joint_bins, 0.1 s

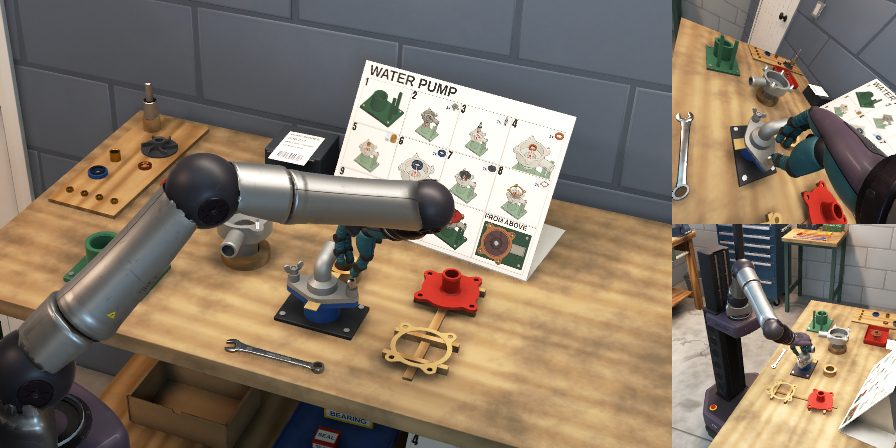R joints 34 45 6 62 41 88 -102, 579 -147 125, -6 21 -98, 37 91 17, 15, tips 15 32 125, 24 62 125, 6 61 125, -10 40 66, -21 39 59. Torso joints 599. Base. Camera -594 -1039 1187, 65 51 -56, 63 -78 2

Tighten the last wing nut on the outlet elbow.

128 134 131 119 126 138 123 39 128 128 128 128 128 128 128 128 128 128 128 128 128 128 128 128 128 128 128
